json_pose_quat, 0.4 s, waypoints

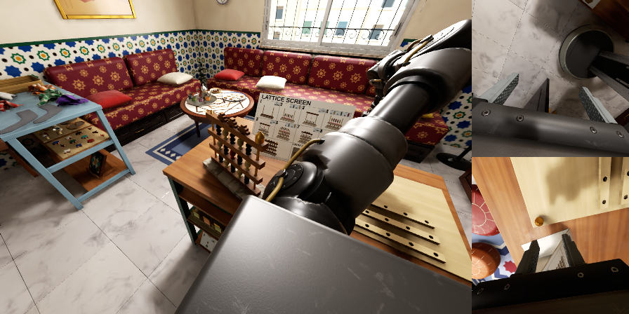R -94 -826 945, 1 1 -100, 4 100 1, 42. L 376 87 974, 0 0 -100, -98 -22 0, 110. Base. Head -62 40. Camera 90 -75 1338, 36 -68 -64, -88 -47 0
{"right": {"position": [-0.094, -0.826, 0.945], "rotation": [0.003, 0.019, 1.000, 0.003], "gripper": 0.042}, "left": {"position": [0.376, 0.087, 0.974], "rotation": [0.001, 0.782, -0.624, 0.001], "gripper": 0.110}, "base": [0.000, 0.000, 0.000], "head": [-1.077, 0.696]}

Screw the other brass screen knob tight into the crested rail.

{"right": {"position": [-0.103, -0.860, 0.840], "rotation": [0.002, -0.032, 0.999, -0.001]}, "head": [-1.076, 0.697]}
